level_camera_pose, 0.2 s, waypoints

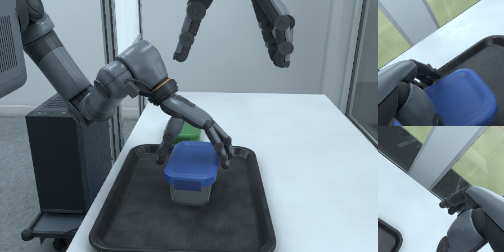R 50 84 471, 0 100 0, 100 0 -7, 96, tips 17 -13 122, 29 106 123, 6 107 125, -18 107 121. L 9 340 687, 1 99 -14, -99 3 13, 96, tips 17 19 119, 30 -112 120, 6 -112 122, -19 -113 118. Camera 1146, 0 36 93, 100 0 0
R512521368500600500600500493096t500500500i500500500m500500500r500500500 L502585422501599486401503513096t500500500i500500500m500500500r500500500

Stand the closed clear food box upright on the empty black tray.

L502580422t500501500i500499500m500498499r500498499
